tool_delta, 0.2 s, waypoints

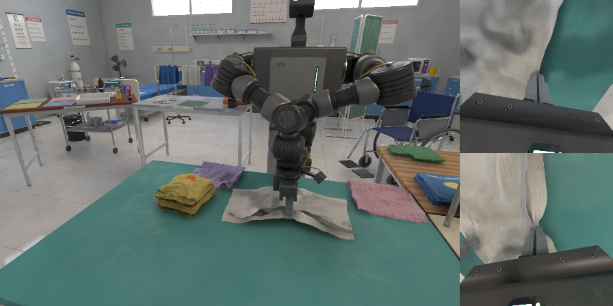R 180 453 657, 10 99 4, -27 6 -96, 2. L 222 453 797, -8 100 -5, 27 7 96, 2. Base. Camera 1277, 0 37 93, 100 0 0

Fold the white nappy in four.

R502500471501502500501 L502497471502503500498 B500500500
